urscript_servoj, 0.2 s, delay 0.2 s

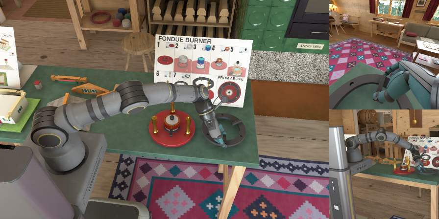R joints 71 71 27 59 102 -69 -7, 264 -544 46, 11 -57 -82, -99 -3 -12, 29, tips 9 10 105, 12 67 105, 6 37 53. Torso joints 572. Base. Camera -402 -422 936, 66 12 -74, 14 -99 -3
servoj([1.2324, 1.2452, 0.4692, 1.0340, 1.7742, -1.2052, -0.1307])
rq_move(162)
set_thumb([0.009, 0.010, 0.105])
set_index([0.012, 0.067, 0.105])
set_middle([0.006, 0.037, 0.053])
set_torso([0.572])
set_base([0.000, 0.000, 0.0000])

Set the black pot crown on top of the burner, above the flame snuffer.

servoj([1.2151, 0.9849, 0.5490, 1.2010, 1.8588, -1.3335, -0.1589])
rq_move(208)
set_thumb([0.016, 0.035, 0.100])
set_index([0.015, 0.041, 0.099])
set_middle([0.006, 0.038, 0.053])
set_base([0.000, 0.000, 0.0002])
